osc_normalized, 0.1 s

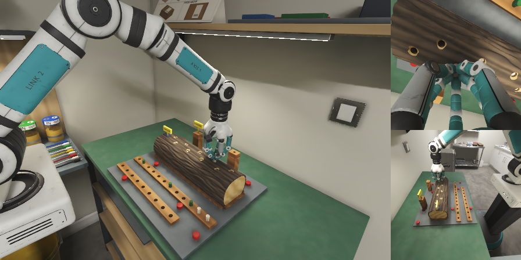R 643 -110 142, 0 0 -100, 49 87 0, 7, tips 0 -12 145, 12 -4 146, 7 9 146, -6 9 145, -11 -3 146. Base. Camera 132 -538 561, 62 66 -43, 74 -67 4

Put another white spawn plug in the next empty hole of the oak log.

[0.004, -0.001, -0.012, 0.000, 0.000, 0.000, 0.90, 0.000, 0.000, 0.000, 0.000, 0.000, 0.000, 0.000, 0.000, 0.000, 0.000, 0.000, 0.000, 0.000, 0.000, 0.000, 0.000, 0.000, 0.000]
